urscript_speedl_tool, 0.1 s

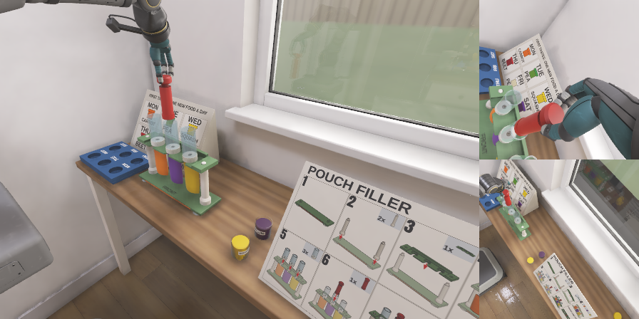R -204 143 679, 0 100 0, 5 0 100, 34, tips 13 15 105, 18 62 105, 3 60 105. Base. Camera 532, 2 51 86, 100 -4 0

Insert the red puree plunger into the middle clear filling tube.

speedl(in_tool([-0.004, 0.004, 0.051, 0.01, 0.06, 0.00]), a=5)
rq_move(197)
set_thumb([0.000, 0.000, 0.000])
set_index([0.000, 0.000, 0.000])
set_middle([0.000, 0.000, 0.000])
set_base([0.000, 0.000, 0.00])
